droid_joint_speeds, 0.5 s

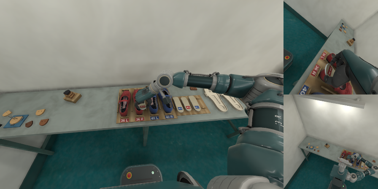R joints 89 51 -100 115 106 -48 -36, 430 -41 144, 1 0 -100, -1 100 0, 23, tips 15 21 124, 15 72 125, 6 45 63, -10 42 56, -22 42 51. Torso joints 681. Base. Head -5 50. Camera 130 -10 618, 64 -5 -77, -9 -100 0

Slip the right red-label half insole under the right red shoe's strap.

[-0.01, -0.07, 0.01, -0.02, -0.01, 0.00, 0.06, 0.92, 0.000, 0.000, 0.000, 0.000, 0.000, 0.000, 0.000, 0.000, 0.000, 0.000, 0.000, 0.000, 0.000, 0.000, 0.000, 0.000, 0.000, 0.000, 0.000, 0.00, 0.00]
